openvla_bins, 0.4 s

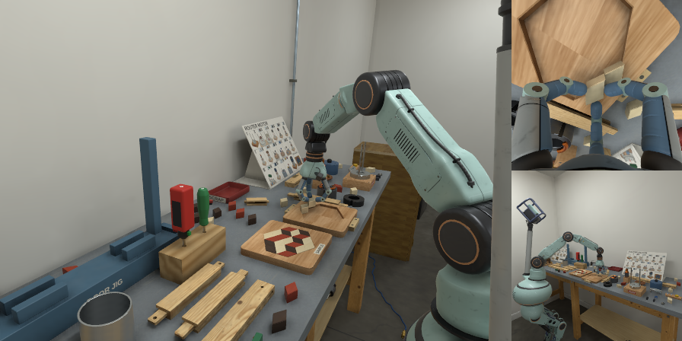R 199 109 1180, -3 97 26, -89 -14 43, 27, tips 0 -24 132, 18 10 132, -18 10 132. Base. Camera 487, 2 -96 -29

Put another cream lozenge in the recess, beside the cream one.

128 136 130 128 128 128 42 128 128 128 128 128 128 128 128 128 128 128 128
